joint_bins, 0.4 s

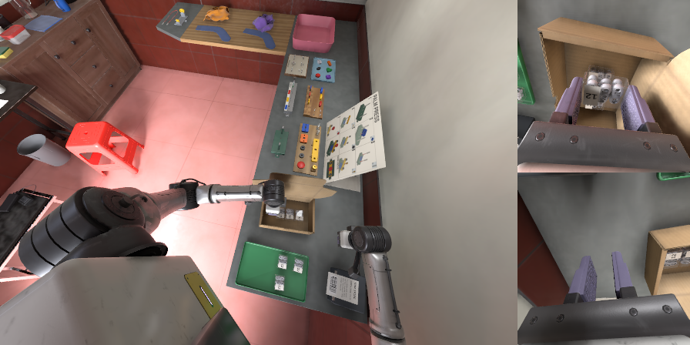R joints 30 25 -49 96 38 -98 8, 471 -148 917, 0 0 -100, -63 78 -1, 24. L joints 11 24 -40 111 27 -99 -5, 375 139 893, 4 -6 -100, 77 64 0, 53. Torso joints 502. Base. Camera 201 45 1630, 29 31 -90, 74 -67 0

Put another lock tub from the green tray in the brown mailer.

128 128 128 128 128 128 128 66 122 125 121 101 118 157 121 135 128 128 128 128
